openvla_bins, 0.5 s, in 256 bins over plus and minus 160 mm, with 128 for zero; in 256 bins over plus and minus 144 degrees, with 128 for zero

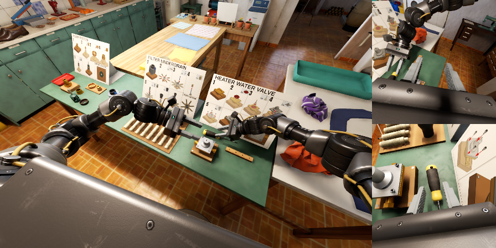R 185 47 791, -69 19 70, 38 -73 57, 39. L 45 28 539, 92 37 12, -23 77 -60, 50. Base. Camera 706, 0 -62 -79

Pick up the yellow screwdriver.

125 142 147 128 127 127 90 128 128 128 128 128 128 116 128 128 128
